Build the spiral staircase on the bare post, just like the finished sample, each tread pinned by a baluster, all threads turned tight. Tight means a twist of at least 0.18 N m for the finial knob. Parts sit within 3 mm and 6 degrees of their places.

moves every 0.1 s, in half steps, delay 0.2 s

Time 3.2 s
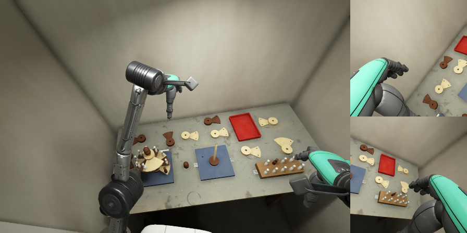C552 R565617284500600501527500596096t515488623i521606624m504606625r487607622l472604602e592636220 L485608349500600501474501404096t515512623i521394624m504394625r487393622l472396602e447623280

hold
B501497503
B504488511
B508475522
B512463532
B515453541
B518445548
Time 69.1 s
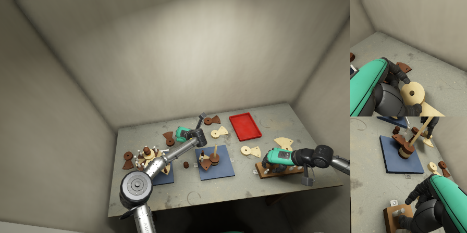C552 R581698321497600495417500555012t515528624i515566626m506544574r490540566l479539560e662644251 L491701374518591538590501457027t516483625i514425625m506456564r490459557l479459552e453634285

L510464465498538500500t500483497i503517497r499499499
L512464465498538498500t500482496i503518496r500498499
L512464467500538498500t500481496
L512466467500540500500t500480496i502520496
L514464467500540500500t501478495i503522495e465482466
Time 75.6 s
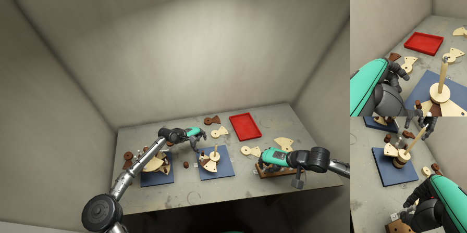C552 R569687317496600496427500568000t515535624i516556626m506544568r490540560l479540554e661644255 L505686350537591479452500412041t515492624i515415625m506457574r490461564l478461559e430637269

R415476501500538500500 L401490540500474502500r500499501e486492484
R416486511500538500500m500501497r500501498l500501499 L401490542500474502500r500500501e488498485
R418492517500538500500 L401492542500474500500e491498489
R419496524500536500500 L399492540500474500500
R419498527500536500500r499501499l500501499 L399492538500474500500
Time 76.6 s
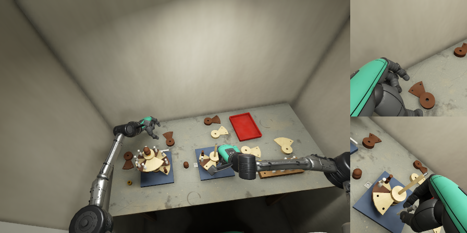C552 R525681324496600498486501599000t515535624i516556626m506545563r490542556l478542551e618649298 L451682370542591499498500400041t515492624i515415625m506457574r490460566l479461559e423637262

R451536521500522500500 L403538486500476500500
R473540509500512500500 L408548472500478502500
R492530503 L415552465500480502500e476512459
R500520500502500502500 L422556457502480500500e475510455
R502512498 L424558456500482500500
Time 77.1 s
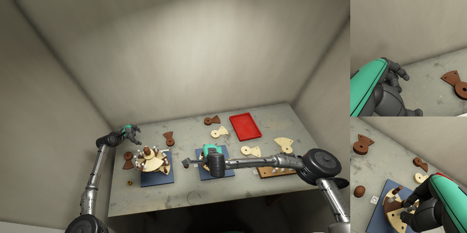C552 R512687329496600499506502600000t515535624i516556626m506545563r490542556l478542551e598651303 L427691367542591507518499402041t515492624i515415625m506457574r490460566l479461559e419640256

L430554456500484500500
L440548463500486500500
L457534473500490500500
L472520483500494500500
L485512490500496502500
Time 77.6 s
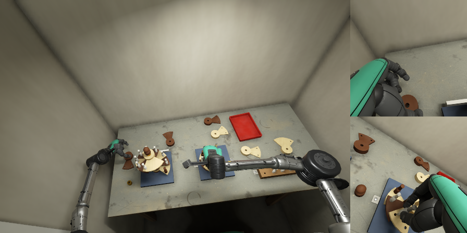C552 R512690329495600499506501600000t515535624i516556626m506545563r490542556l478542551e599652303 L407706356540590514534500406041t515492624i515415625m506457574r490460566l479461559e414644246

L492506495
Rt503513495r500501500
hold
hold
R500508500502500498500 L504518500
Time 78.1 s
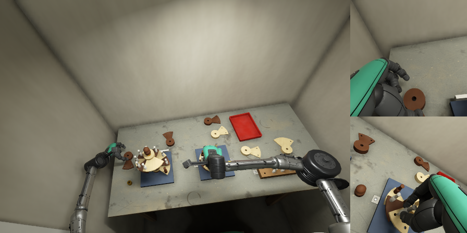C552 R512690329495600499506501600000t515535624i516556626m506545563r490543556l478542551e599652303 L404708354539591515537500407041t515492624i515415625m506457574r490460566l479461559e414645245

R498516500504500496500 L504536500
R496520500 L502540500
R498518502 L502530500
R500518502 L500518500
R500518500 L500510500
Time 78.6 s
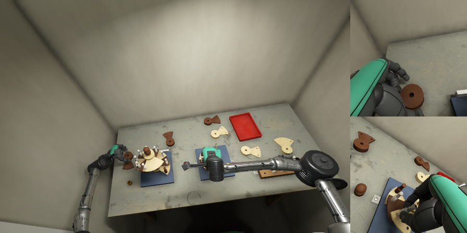C552 R512693329497600501506499600000t516535624i516556626m506545563r490543556l478542551e598653303 L405715354539591515536500407041t515492624i515415625m506457574r490460566l479461559e414647246

R498516500
R498514500502500500500
R500512500
R500508500
R500504500
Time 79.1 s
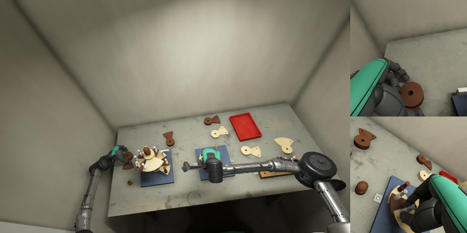C552 R511698330497600502506498600000t516535624i516556626m506545563r490543556l478542551e597655302 L405717354539591515537500407041t515492624i515415625m506457574r490460566l479461559e415649246

hold
hold
hold
Rt500507498i501493497 Lt500494500i500505500
R502500500500498500500t500499500i500499500 Lt500489500i500511500
Ri500501500 Lt500488500i500512500
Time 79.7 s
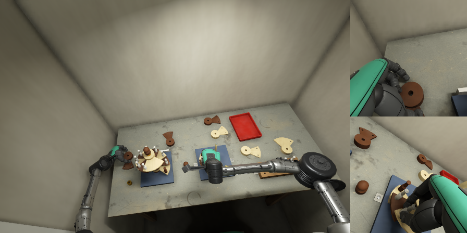C552 R511699330497600502506498600000t516535624i516556626m506545563r490543556l478542551e598656302 L405717354539591515537500407041t515491624i515415625m506457574r490460566l479461559e415649246

Rt500499500i500502500 Lt500496500i500504500
Rt501498500i500502500 Lt501486498i501514498m500500498r500499498l500500498
R500496500t500497500i499503500 Lt502473493i503527492m500500497r500500497
R500478500t500493500i499508499m500499504r500498503l500499503e498484504 Lt503466490i504534489m500500497l500500497
R500454500500502500500t499495500r500497504e495474506 L502496500t503468491i504531490m500500497r500500497
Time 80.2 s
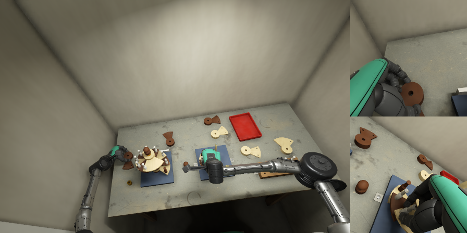C552 R512699330497600502505498600004t515533624i516558626m506545563r490543556l478542551e598656302 L405717354539591515537500407028t515483624i515423626m506457574r490460565l479461559e415649246

R500436500t500498501m500499508r500498506l501498506e495470506 L500474500t503467490i505532490m500500497r500500497l501500498
R504426496500498500500i500502500m500500505r500499503l500499504e502468504 L500448500t502470492i504529492m500500497r500500497l501499498
R526432483500490500500m500501504r500500502l500500503e530472499 L500426500t502474493i503526493m500500497r500500497l501499498
R554446470500480500500m500500502r500500502l500500502e565482493 L502412498t502477494i501523494m500500497l500500498
R575480460498470502500m500500502e599498480 L502404498t502479496i503520496m500500497r500499497l500500498
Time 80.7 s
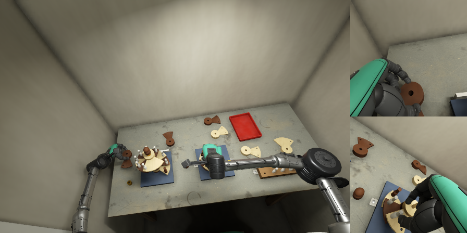C552 R512686330497600502505498600012t515528625i515566625m506544570r490540562l478540556e598650303 L405712354539591516537500407026t515482624i517425625m506457569r490460561l479460555e414647245

R587508455498466500500m500500502r500500502 L502404500t502481496i502518496m500500497l500500498e495472489
R593522460500464500500m500500502r500500502l501500501 L508400505t502482497i502517497l500499498e498468496
R594526470498464500500r500500502l501500501 L517400508t502483497m500499498r499499499e502466500
R595524480498464500500m500500502r500500502 L540404516t502482496i502518496l500499499
R596526488498464500500l500499501 L563412527t502480496i502519496m500499499r499499499
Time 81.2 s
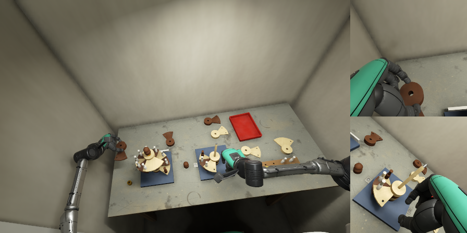C552 R533683319496600501476498597012t515528625i515566625m507544573r490540564l478540558e623650296 L406685355539591516537500407027t515482624i515425625m506457564r491459557l479459552e412639242

R599528497498462500500 L579428535
R598526504498462500500 L586436539t502477495i502522495r500498499
R598526508498464500500 L590442538i502523495
R599524511500464500500 L593442534500498498500
R599524513500464500500 L598448527e525468533
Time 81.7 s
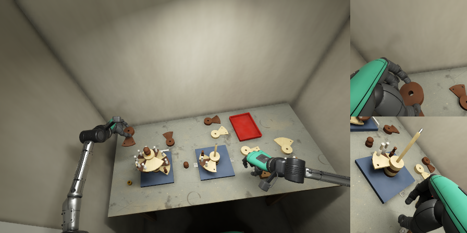C552 R559690318496600498445500584012t515528625i515566625m507544575r490540566l478539560e652648270 L424664363539591515537500407027t515482624i515425625m506455563r490458556l478459551e415631247

R597524512498464500500 L603454519e523468529
R587522511498466500500 L606464507t502478495i502521495e520472522
R575518510500470500500 L609472498e517474514
R554514506500478500500 L610482486t502479496
R534510504500486500500 L609492474
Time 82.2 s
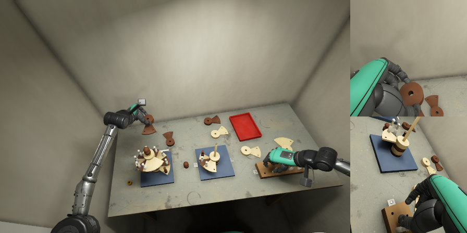C552 R583696321496600496422500563012t515528625i515566625m507544575r490540566l478539560e662642249 L451652368539591516538500407027t515482624i515425625m506455563r490457556l478459551e421624255

R518504502 L607500463500500500500t502480496i503520496
R510502501498496498500 L603506457e510482505
L603508455e513478507
R500500500 L604512453
L604514451498498500500
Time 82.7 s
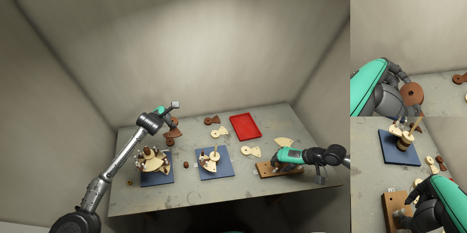C552 R591698322497600495417500555012t515528625i515566625m507544575r490540566l478539560e663641245 L480651360539591516538500407027t515482624i515425626m506455563r490457556l478459551e424619257

L604514451
L602512453e531478525
L600512452e537476528
L595512454e541478531
L585514459e539482528
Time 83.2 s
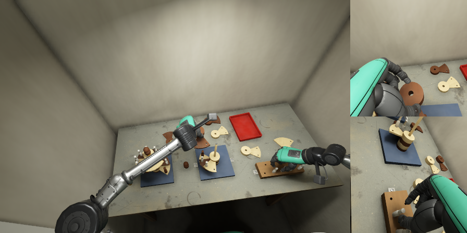C552 R590698322497600495417500555012t515528625i515566625m507544575r490540566l478539560e663641246 L507655347539591516539500408027t515482624i515425626m506455563r490457556l478459551e430614262

L557520472
L530522487
L509520495
L500512498
hold
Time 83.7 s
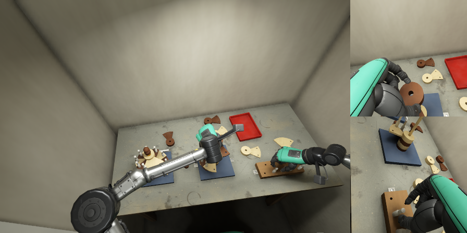C552 R591698322497600495417500555012t515528625i515566625m507544575r490540566l478539560e663641246 L523660340539591516539500408027t515482624i515425626m506455563r490457556l478459551e438611269

hold
hold
R500516500 L502510502500498500500
R500530502 L502522504500496502500
R500538502 L502528502
R500538502 L500526502
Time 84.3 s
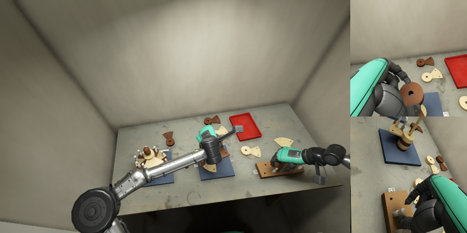C552 R591699322497600496417500555012t515528625i515566625m507544575r490540566l478539560e663641246 L523661340539591516539500408027t515482624i515425626m506455563r490457556l478459551e438612269

R500530500 L500526500
R498522498 L500528498
R500512498 L500540498e501510506
R500506500 L500552500e503514508
L502566500e505520513
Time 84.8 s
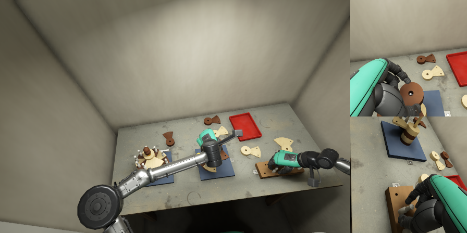C552 R590707322497600495417500555012t515528625i515566625m507544575r490540566l478539560e663643247 L523669340538591517540500409027t515482624i515425626m506455563r490457556l478459551e439614271

L502578500
L502580500
L500578500
L500558502
L500538500e507516509
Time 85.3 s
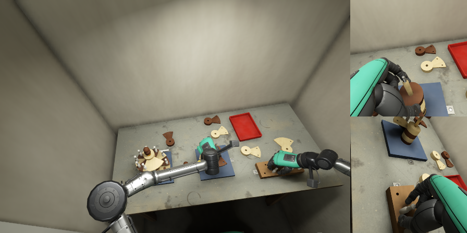C552 R590708322497600495417500555012t515528625i515566625m507544575r490540566l478539560e663643248 L523687340538591516540500408027t515482624i515425626m506455563r490457556l478459551e440621275

L500522500e506504505
L502510500
L502502500
hold
hold
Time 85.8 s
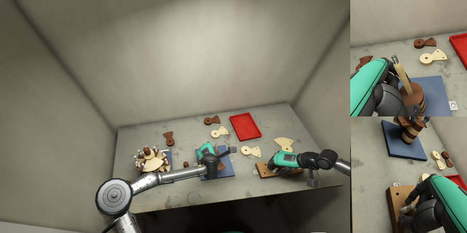C552 R590708322497600496417500555012t515528625i515566625m507544575r490540566l478539560e663643247 L523696340538591517540500408027t514482624i515425626m506455563r490457556l478459551e441625277

hold
Rt500507499i500496500 Lt501490499i501510499
L500500500500502500500t501500500i500500501
Lt500501500i500499500
Rt499504500i500496500 Lt500501500i500499500
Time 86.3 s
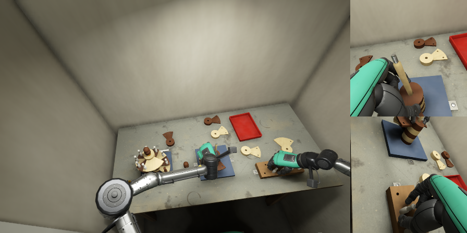C552 R590708322497600495417500555010t515529625i515565625m507544575r490540566l478539560e663643248 L523696340538591517540500408027t514482624i515425626m506455563r490457556l478459551e441625277

Ri500496500 Lt500502500i500498499
Rt500503500 Lt500502500i500498500
Rt500501500i500499500 Lt500508500i500492500m500501504r500502504l500501502
R500496500t501506498i501495498m500500498r500500499l501501499 L500496500t501507500i500493500m500502507r500501503l500502505
R500476500t502511496i502489496m500500497r500500497l501500497 L494478497m500501509r500502507
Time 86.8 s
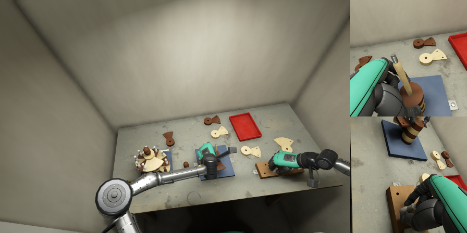C552 R590708322497600495417500555001t515536625i516560625m507544575r490540566l478539560e663643248 L523697340538591516539500408032t514485624i515421626m506455563r490457556l478459551e441625277

R500452500t501514495i502487495 L483454494500498500500
R494426499500502500500m500500497r500500497l501500497 L460438484500502502500m500499504r500500504l501500502
R484414500t501512496m500500497r500500497l501501497 L438432473498506504500m500500502r500500502e440470439
R454422501500508500500t501508498i501492498m500500497 L419438467498508504500m500500502r500500502l500500502e432474422
R421442504500514500500t501506498i501493498m500500497r500500497l500500498 L411446464497510506500l500500502
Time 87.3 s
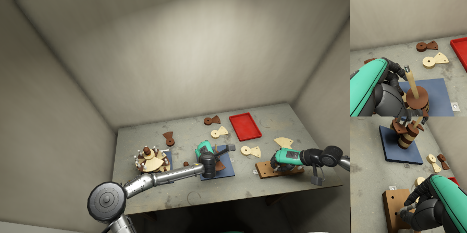C552 R590699322497600496417500556000t515538624i516559625m507544572r490540563l479539557e663642246 L519688339537591516539500408041t515492624i515415626m506457572r490459563l478461556e436622273

R401466505500518500500t501504499i501495499m500500497r500501497l500500498 L408450462497512506500r500500502
R393482507500520500500m500500497e467516585 L407452464497514508500r500501501
R389490506500520500500m500500497l500501499e456514594 L408452462497514508500l501500501
R389492504500520500500t501506498r500501499 L408452462497512508500
R387492502500520500500t501508498i501493498m500500498l500501499 L408452462497512506500
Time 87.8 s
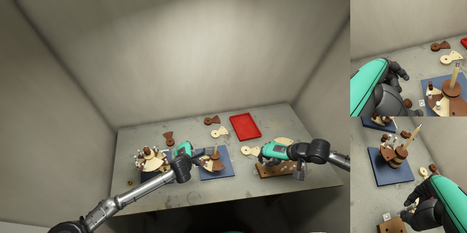C552 R570686323497600496424501565000t515537624i516559625m507544567r490541559l479540553e658645260 L496674329534593511531500405042t515492624i515415626m506457574r490459566l478461559e418621249

R387492504502522500500t501506498i501495498r500501499l500501499 L406450462497512506500
R389492506502522500500 L406450462497512508500
R391492504500520500500t501507498i501493498r499501499e403502582 L407452464497512508500
R397492503500518500500t501508497i501491497m500501499e406496568 L415456467499512506500
R411496505500516500500t501507498i501493498l500500499e412496553 L425460470499510506500
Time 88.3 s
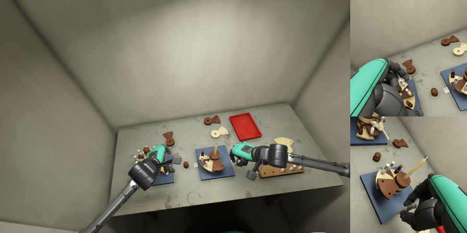C552 R543684324497600496436501577000t515537624i516559625m507544564r490542558l478541552e639649286 L474662319531595507521500402042t515492624i515415626m506457574r490460566l479461560e409631225

R441508502500512500500t501508497i501491497r500501499 L444470476497506506500
R470516501t501507498i501493498 L465480484498504504500
R490516499t500505498i500495498 L483490492
R500512500t500504499l501500501 L492494497
Rm500499501r500499501
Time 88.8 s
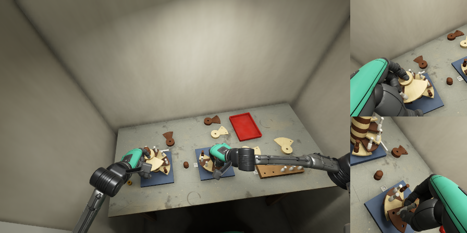C552 R521684325498600496448502585000t515537624i516559625m507545563r490543556l478541551e620649297 L455652311526596503512500401042t515492624i515415626m506457574r490460566l479461560e408638215

Rt501505499i501495499
hold
hold
L500500500
hold
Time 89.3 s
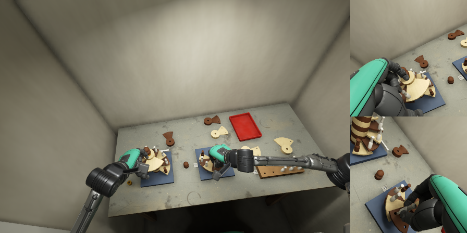C552 R521686325497600497447501585000t515537624i516559625m507544564r490542557l479541552e620650297 L454651310526597503512500401042t515492624i515414626m506457574r490460566l479461560e408638215

R500500500
R500508500504502504500
R498516498507502507500
R500518498
R500516498
R500518498
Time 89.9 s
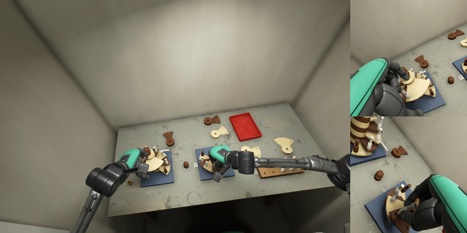C552 R520688325495600499448498585000t516537624i516559625m507544564r490542557l479541552e621651297 L453651310526597503512500401042t515492624i515414626m506457574r490460566l479461560e408638215

R500518498
R500516500
R500516500
R500512500
R500508500
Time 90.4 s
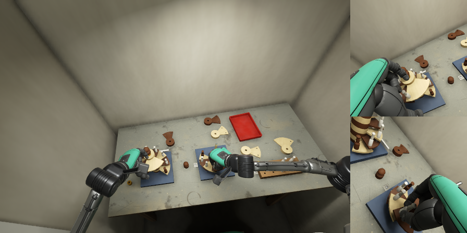C552 R520692324494600500448497585000t516537624i516559625m507544564r490542557l479541552e622653296 L453651310526597503512500401042t515492624i515414626m506457574r490460566l479461560e408638215

hold
hold
hold
R500500500500498500500t500503499i500497499 L521500506
R500500500500496500500t499500500i500499500 L546502517500502498500
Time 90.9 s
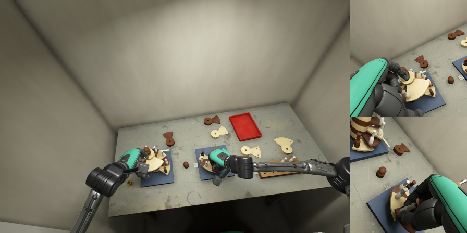C552 R520694324494600500448497585000t516537624i516559625m507544564r490542557l479541552e622654296 L454651310526597503512500401042t515492624i515414626m506457574r490460566l479461560e408638215

R502500500t500499500i500501500 L571504528500502496500
Rt500498500i500502500 L589504534500500496500
Rt501498500i500503500 L601502537500500496500e513440564
R500496500t501497500i500503500 L603502537501500494500e523434569
R500474500500502500500t500494500i499504500m500499503r500499502l500499502 L601502537
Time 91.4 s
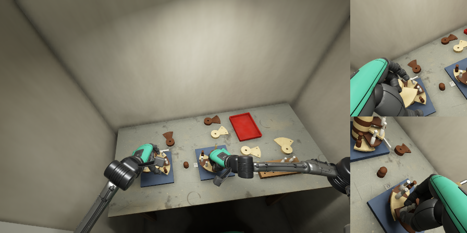C552 R521694324494600500447497585002t515535624i516561625m507544564r490542557l479541552e622654296 L467652316528596503511500401042t515492624i515414626m506457574r490460566l479461560e409631223

R500450500t499494500m500499505r500499504l500499503 L603504537503500494500
R502428500l500499503e499464506 L602504539503500494500
R510420501e508458503 L601504537503500494500
R542430504500494500500t500499500m499500502r500500502l500500502 L601506537503498494500
R578454508500488500500m499500502r500500502 L601508537501498494500
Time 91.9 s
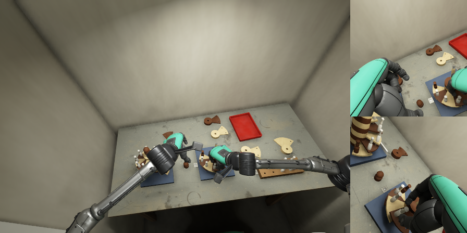C552 R521685324494600500447497585010t515529624i515565625m507543568r490541561l478540555e622650297 L494653326531595503511500401042t515492624i515414626m506457574r490460566l479461560e418616243

R601480511498484500500r500500502l500500502 L603516537501500494500e569472572
R612502510498482500500m500500502r500500502 L601524537e571476566
R616512510498482498500m500500502r500500502l500500502 L595536534502500496500e574488564
R613514512498482498500m500500502r500500502 L589546534503500494500e570502562
R612516510498480498500m500500502l501500501 L583558533e570514560
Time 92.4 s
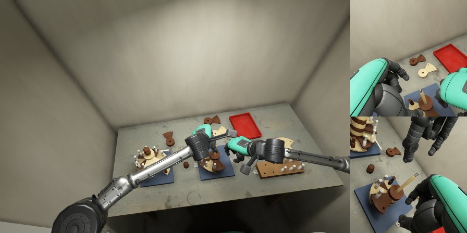C552 R541675326494600499439497579011t515528624i515566625m506543571r490541563l478540557e639646286 L521657336535594503511499401042t515492624i515414626m506457574r490460566l479461560e435607263

R614514510500480500500r500499501 L577568530500500496500e566524555
R614518510498482500500m500501502r500499501l501499501 L569578528500498496500e563530549
R613522512498482498500 L564582525502498496500e562536545
R609528512498482498500 L558586522502500496500e558542540
R607532512500482498500 L554590522502500496500e558546536
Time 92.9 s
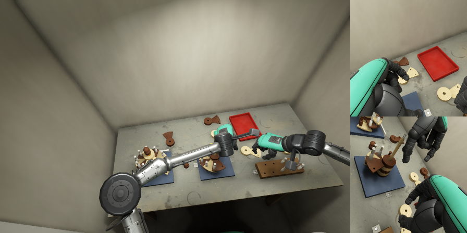C552 R568678329495600497427498569011t515528624i515566625m506543573r490541566l479540559e657644263 L541670344538592503511499401042t515492624i515414626m506457574r490460566l479461560e453611279

R606542509500482498500 L552592524
R602548509498482498500 L552592522500498498500
R593550510498484498500 L548582521500498496500
R582550509500486498500 L540572518e549550515
R560538504500490498500 L527554515e537534508
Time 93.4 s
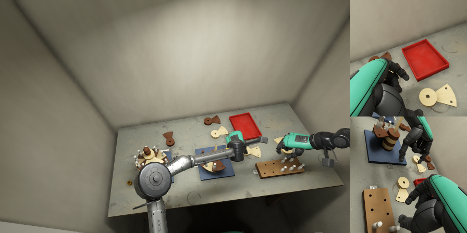C552 R597687332496600496417499556012t515528624i515566625m506544574r490540566l479539559e662642250 L557694349540591504511500401042t515492624i515414626m506457574r490460566l479461560e469624288

R538524502500494500500 L517534510
R520512500500496500500 L508518505
R510506501 L504510502e502520502
R504502500
hold
